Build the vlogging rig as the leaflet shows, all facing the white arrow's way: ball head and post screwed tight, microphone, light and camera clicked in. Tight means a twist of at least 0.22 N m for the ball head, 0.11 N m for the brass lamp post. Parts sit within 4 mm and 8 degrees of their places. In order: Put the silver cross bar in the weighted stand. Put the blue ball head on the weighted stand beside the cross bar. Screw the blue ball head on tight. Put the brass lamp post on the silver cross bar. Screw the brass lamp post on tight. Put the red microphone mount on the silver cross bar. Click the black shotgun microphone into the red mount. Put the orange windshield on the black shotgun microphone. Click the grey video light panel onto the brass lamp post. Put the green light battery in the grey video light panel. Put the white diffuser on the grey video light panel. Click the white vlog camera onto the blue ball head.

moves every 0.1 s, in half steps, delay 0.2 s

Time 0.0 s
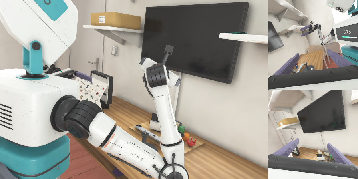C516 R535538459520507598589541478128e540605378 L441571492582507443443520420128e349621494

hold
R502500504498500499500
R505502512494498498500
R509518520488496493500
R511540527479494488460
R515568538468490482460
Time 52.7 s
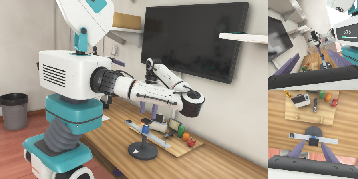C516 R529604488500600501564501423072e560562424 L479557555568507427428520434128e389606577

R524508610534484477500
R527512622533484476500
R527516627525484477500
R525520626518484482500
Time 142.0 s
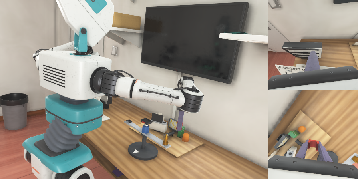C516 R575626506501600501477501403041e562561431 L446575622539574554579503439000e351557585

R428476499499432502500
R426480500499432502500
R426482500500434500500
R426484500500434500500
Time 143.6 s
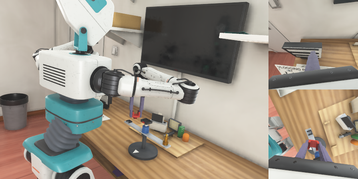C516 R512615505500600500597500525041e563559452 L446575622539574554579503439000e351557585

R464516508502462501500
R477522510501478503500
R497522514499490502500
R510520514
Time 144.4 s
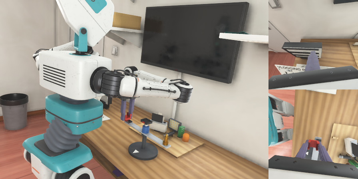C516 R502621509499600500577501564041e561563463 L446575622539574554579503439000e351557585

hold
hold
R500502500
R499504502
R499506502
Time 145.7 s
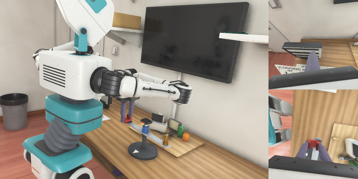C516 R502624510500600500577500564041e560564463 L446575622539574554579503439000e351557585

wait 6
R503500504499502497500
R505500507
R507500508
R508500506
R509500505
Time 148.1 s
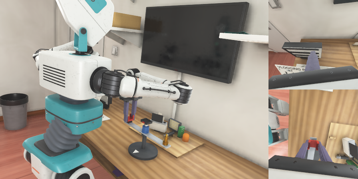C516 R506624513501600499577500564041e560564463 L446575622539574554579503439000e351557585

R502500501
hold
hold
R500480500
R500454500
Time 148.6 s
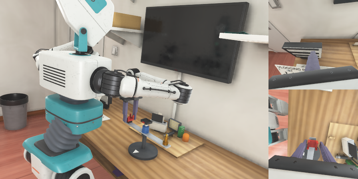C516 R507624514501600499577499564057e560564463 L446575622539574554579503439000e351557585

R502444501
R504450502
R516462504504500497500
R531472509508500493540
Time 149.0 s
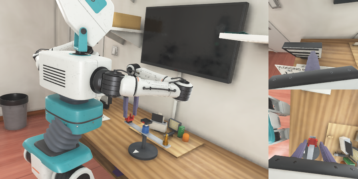C516 R507616514501600500577499564057e561560464 L446575622539574554579503439000e351557585

R555482515517500489540
R580488524524500485540
R602496529526500484540
R617506531524500483540
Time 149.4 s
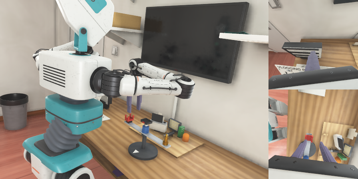C516 R514610516506600507577491563057e562557459 L446575622539574554579503439000e351557585

R622520530514500490532
R619532528504498497500
R612546522490498506500
R606556517480500512500e500510518
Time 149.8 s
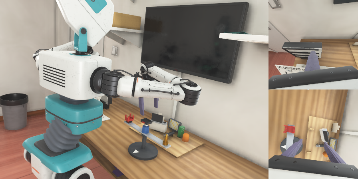C516 R538611522516596522575474561097e563559443 L446575622539574554579503439000e351557585

R591564516478500516500e499512540
R573568511478500516500e498514546
R553570507480500512500
R537568506487500507500
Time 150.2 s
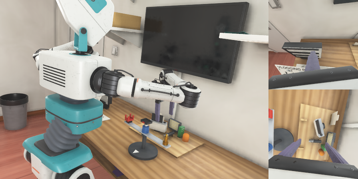C516 R561622526507599511576487564108e563561444 L446575622539574554579503439000e351557585

R521562504494500503500
R508552502
R502532501
R499514502
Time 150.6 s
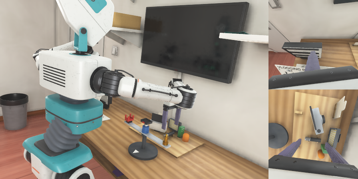C516 R570637527500600500576500564108e562566453 L446575622539574554579503439000e351557585

hold
hold
hold
R498514499
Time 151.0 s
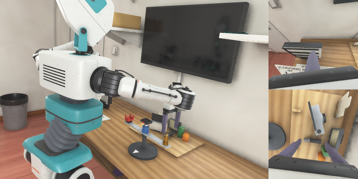C516 R570641528500600500577500564108e562568453 L446575622539574554579503439000e351557585

R495528497
R495536497
R498534499
R500532500
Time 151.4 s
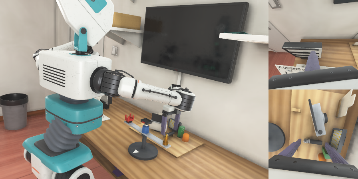C516 R569645527500600500577500564108e562569453 L446575622539574554579503439000e351557585

R500528500
R500516500
hold
hold
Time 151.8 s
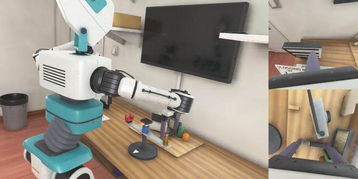C516 R569651527500600500577500564108e561571453 L446575622539574554579503439000e351557585

R500500500500498500460
R500500500500498500460
R500500500500500500460
hold
hold
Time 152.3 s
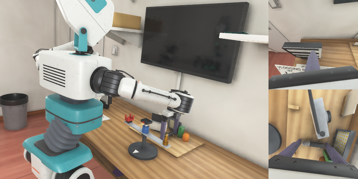C516 R569652527500600500576500565108e561572453 L446575622539574554579503439000e351557585

hold
hold
R500500500500500500460
R500500500500500500490
R500500500500500500490
R500500500500500500490
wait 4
R498476499
R496448500
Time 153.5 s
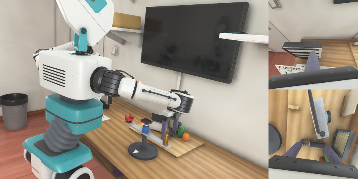C516 R569652527500600500576500565089e561572453 L446575622539574554579503439000e351557585

R488428498504500497500
R475418496509500496500
R461410493516500490500
R444408491524500485500
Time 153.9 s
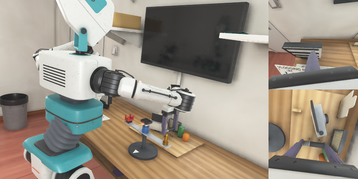C516 R568642527501600501576498565089e562568451 L446575622539574554579503439000e351557585

R430412488525502482500
R419416487526502484500
R407426483523500487500
R398438479514500491500
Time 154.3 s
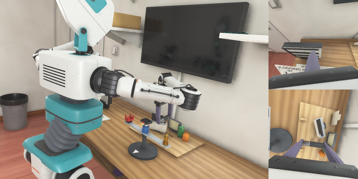C516 R556623525513598518575479562089e563562440 L446575622539574554579503439000e351557585

R391452475503500499500e503476538
R384464471489500508500e505472568
R383478469478500516500
R386490468469502520500
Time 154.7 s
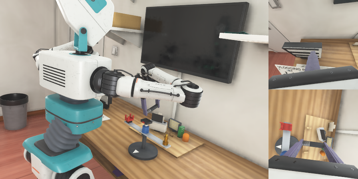C516 R535608521520594529573466559089e563558440 L446575622539574554579503439000e351557585

R403500470468502522500
R423510475471500521500
R446520483479500514500
R467526490489500508500
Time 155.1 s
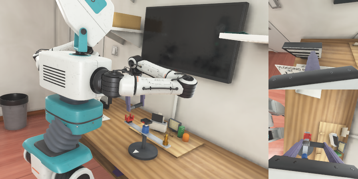C516 R511606514508599511577487563089e562554458 L446575622539574554579503439000e352557585

R482530495495500504500
R492532498
R498520499
R500506500
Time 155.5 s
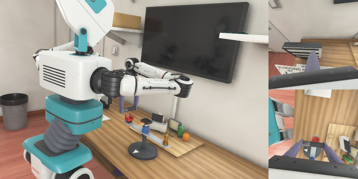C516 R503611511501600500577499563089e560557465 L446575622539574554579503439000e352557585

hold
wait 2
R500502500
R500506500
R502508501
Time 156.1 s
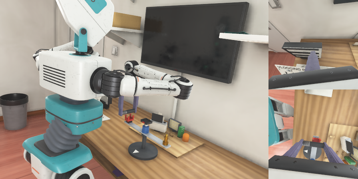C516 R503613511501600500577499563089e560559465 L446575622539574554579503439000e352557585

R501510503500498500500
R500510500
R500510500
R500510500
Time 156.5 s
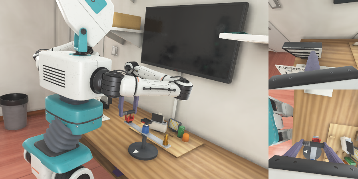C516 R503615511501600500577499564089e560560464 L446575622539574554579503439000e352557585

R500510500
R500508500
R500508500
R500508500
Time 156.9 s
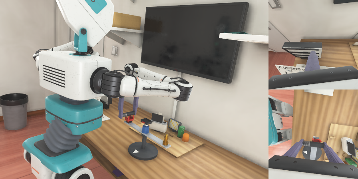C516 R503617511501600500577499564089e560561464 L446575622539574554579503439000e352557585

R500510500
R500508500
hold
hold
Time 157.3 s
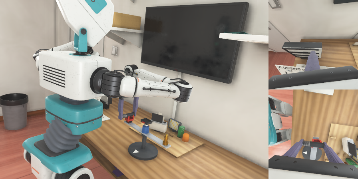C516 R503619511501600500577499564089e560562464 L446575622539574554579503439000e352557585

hold
R500502500
R500508500
R500512500
R500514500
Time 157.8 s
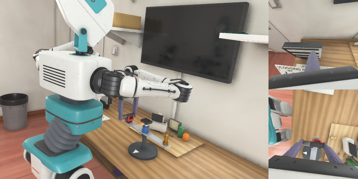C516 R503620511501600500577499564089e560562464 L446575622539574554579503439000e352557585

R500516500
hold
R500518500499500502500
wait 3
R502498501
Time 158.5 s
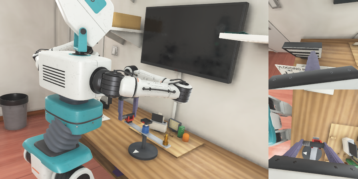C516 R503620511501600501577499564089e560563464 L446575621539574554579503439000e351557585

R500496500
R500494500
R500492500
hold
hold
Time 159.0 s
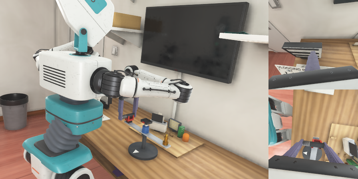C516 R503620511500600500577500564089e560563464 L446575622539574554579503439000e352558585

hold
R500500500500500500500
hold
hold
hold
R500500500500500500516
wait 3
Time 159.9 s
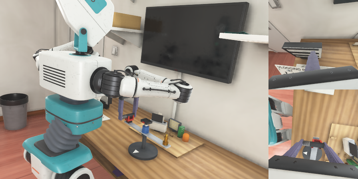C516 R503620511500600500577500564089e561563464 L446575622539574554579503439000e352557585

hold
hold
R498488499
R500460500501500498500
R502442501
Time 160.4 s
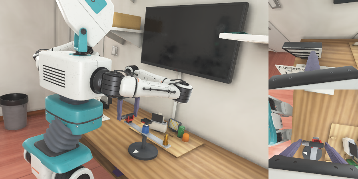C516 R503620511500600500577500564105e561563463 L446575622539574554579503439000e352557585

R504448500
R513464498502502501500
R529478497506504501500
R548490498513510500460
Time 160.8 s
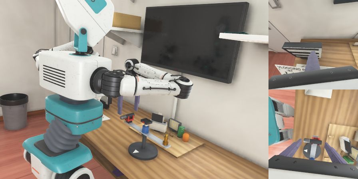C516 R503610511501600501577499564105e561557465 L446575622539574554579503439000e352557585

R573500498522516500460
R598508494529520504460
R614516494535524507460
R620520495539526507479
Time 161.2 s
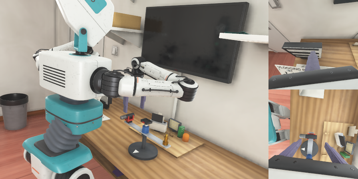C516 R514607511500599511581494558101e563557449 L446575622539574554579502439000e351557585

R622522496538526509500
R623524494537526510500
R621528493537524510500
R620530495536522512500
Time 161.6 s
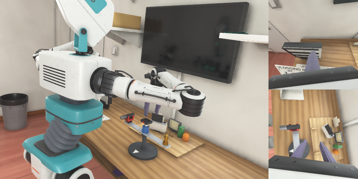C516 R539611510499593537591486539058e556558412 L446575622540574554579502439000e351557585

R619536497537522515500
R614542498537520515500
R605546498533518515500
R597550501530516516500
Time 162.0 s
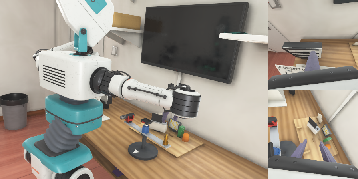C516 R565618508498579561597488519058e546553395 L446575622539574554579502439000e351557585

R585556506527514514500
R572558508521512511500
R551552511514508507500
R532544517510504503500
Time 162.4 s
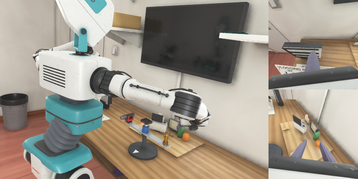C516 R586629508498563578600496505058e548556399 L446575622539574554579503439000e351557585

R515534524
R504526527
R500514518
hold
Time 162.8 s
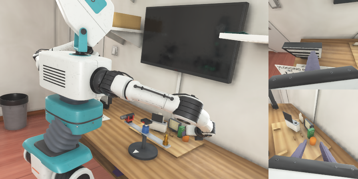C516 R595638511499556583600500502058e553563406 L446575622539574554579503439000e352557585

hold
hold
hold
R499512511
R498526521e510512523
